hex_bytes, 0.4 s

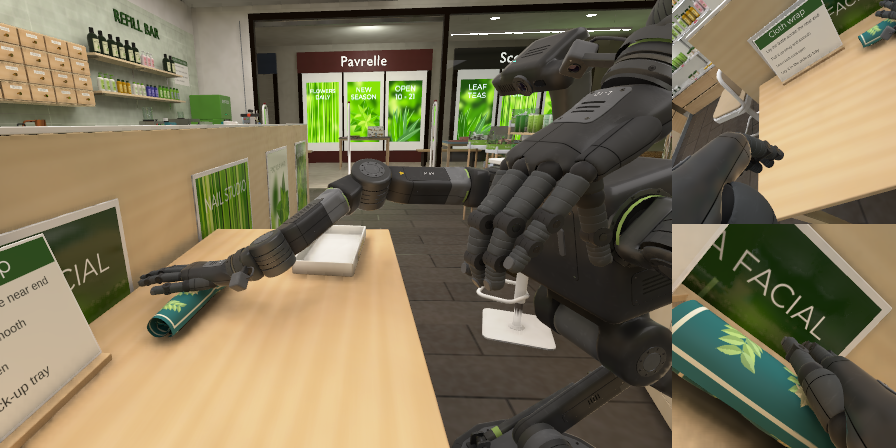R -306 360 668, -46 89 6, -88 -46 10, 30, tips 56 103 75, 27 143 97, 4 153 102, -18 145 97, -40 122 87. L 169 112 291, 0 100 0, 98 0 19, 96, tips 15 12 123, 21 -106 124, 4 -106 125, -13 -107 122, -28 -104 102. Base. Camera 350, 0 26 96, 100 1 0

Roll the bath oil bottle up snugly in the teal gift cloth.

7FA84B7FD800800800B0880D7FE804800800800800800800800800800800800800800800800800800800000800800800800800800800800800800800800800800800800800800
